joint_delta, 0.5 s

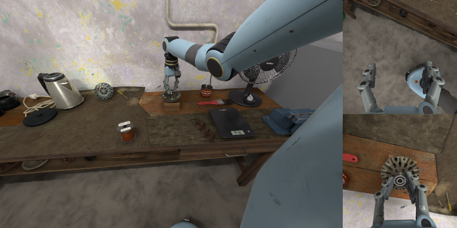R joints 39 31 48 24 -90 10, 523 -538 119, 1 0 -100, 50 87 1, 30. L joints 11 10 106 20 -95 162, 489 247 161, 34 -18 -92, -41 -91 3, 104. Torso joints 545. Camera 126 -64 472, 49 -58 -65, -77 -64 0

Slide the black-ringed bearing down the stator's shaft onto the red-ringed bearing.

R499500501501500500517
